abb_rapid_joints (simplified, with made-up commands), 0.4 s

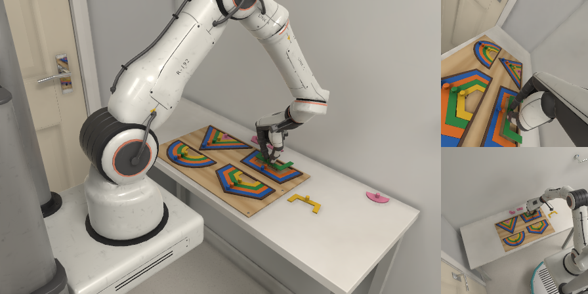R joints 9 37 104 -108 -56 63, 624 59 50, 11 1 -99, 21 98 3, 0, tips 21 52 176, 23 79 178, 10 64 89, -14 61 80, -31 59 73. Torso joints 551. Base. Camera -235 -553 690, 62 60 -51, 71 -70 3
MoveAbsJ [8.5,36.9,103.7,-107.8,-55.5,63.1], v10, fine, tool0;
g_MoveTo 0.0;
Set_thumb [21.1,52.0,176.5];
Set_index [22.9,79.2,177.9];
Set_middle [9.5,64.0,89.0];
Set_ring [-14.1,60.8,79.8];
Set_little [-30.8,59.0,72.7];
Set_torso [550.5];
Set_base [0.0,0.0,0.0];

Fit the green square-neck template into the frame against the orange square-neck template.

MoveAbsJ [8.7,38.0,103.4,-106.9,-55.5,61.8], v30, fine, tool0;
g_MoveTo 0.5;
Set_thumb [22.1,61.6,173.7];
Set_index [24.6,70.2,175.3];
Set_middle [9.5,64.1,88.7];
Set_ring [-14.2,61.4,79.4];
Set_little [-30.3,59.0,72.7];
